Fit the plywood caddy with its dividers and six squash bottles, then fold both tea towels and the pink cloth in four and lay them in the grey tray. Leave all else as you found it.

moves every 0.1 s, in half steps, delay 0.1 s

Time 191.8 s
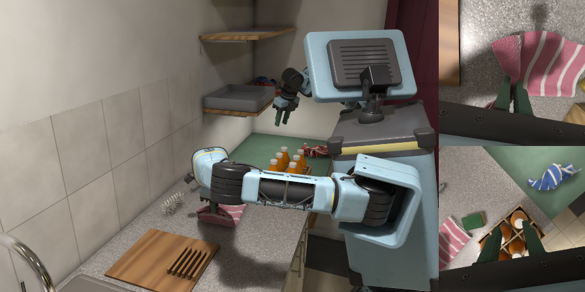C521 R566617616485597521582500558036e643586628 L495668527507599515540484590007e506596446

L512478540489500506500
L513482541488500504500
L514484543488500504500
L513488544489500506500
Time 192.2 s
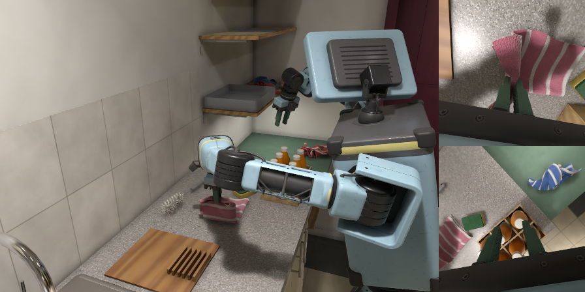C521 R566617616485597521582500558036e643586628 L498663536503600506541493591007e509594459

L513496544489500506500
L514502543489500506500
L513506538491500505500
L509508534493500504500
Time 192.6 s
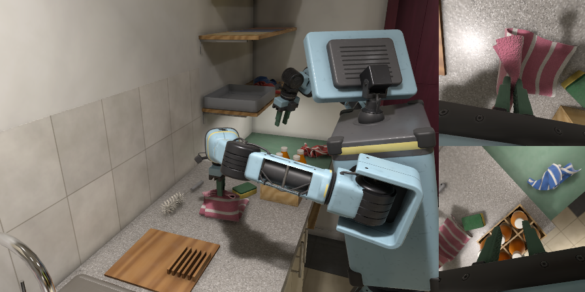C521 R566617616485597521582500558036e643586628 L501663545499600499541502591007e515594472

L506506523494500502500
L504504515
L502502506498500501500
hold
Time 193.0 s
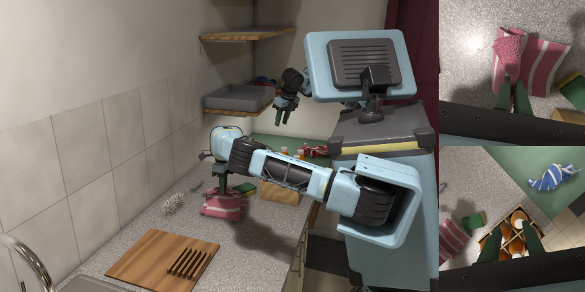C521 R566617616485597521582500558036e643586628 L502664550498600495541505591007e518596477

hold
hold
L502504506501500502500
L503510510504500502500
L505514516507502502500
